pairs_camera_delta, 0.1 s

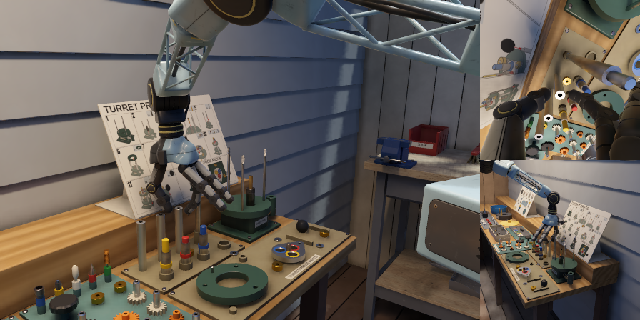R -154 114 1044, 6 98 21, 96 0 -28, 32, tips 0 -29 176, 30 124 157, 0 26 178, -30 125 157. Camera 488, 2 -97 -24

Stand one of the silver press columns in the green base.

position x=+0 y=+6 z=+1 rotation rx=+0.1 ry=+0.0 rz=+0.2 grip=+1 thumb thumb_x=+0 thumb_y=+0 thumb_z=+0 index index_x=+0 index_y=+1 index_z=+0 middle middle_x=+0 middle_y=+0 middle_z=+0 ring ring_x=+0 ring_y=+0 ring_z=+0
